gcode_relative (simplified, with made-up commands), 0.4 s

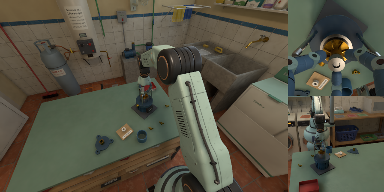R 597 -27 1020, 0 0 -100, -89 -45 0, 36, tips 0 -26 146, 23 11 147, -22 14 147. Base. Camera 45 182 1573, 66 -25 -71, -35 -94 0

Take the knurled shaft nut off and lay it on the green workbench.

G91 G1 X-0.5 Y0.3 Z-0.1 A0.0 B0.2 C0.9 S24.7
M100 (thumb) 0.0 5.7 0.6
M100 (index) -6.0 -3.6 0.5
M100 (middle) 5.9 -3.4 0.4
